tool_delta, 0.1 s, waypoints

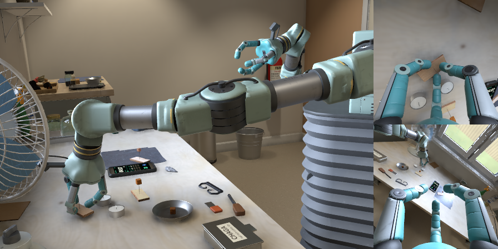R 175 91 1196, -83 29 -47, -49 -1 87, 37, tips 0 -27 147, 23 13 146, -23 13 146. L -274 382 829, -27 93 24, -71 -36 61, 22, tips 0 17 144, 19 -8 145, -19 -7 144. Camera 407, -1 23 97, 100 4 0

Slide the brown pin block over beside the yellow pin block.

R500500500500500500499t500500500i500500500m500500500 L513512504500513466485t500500500i493501497m506501498
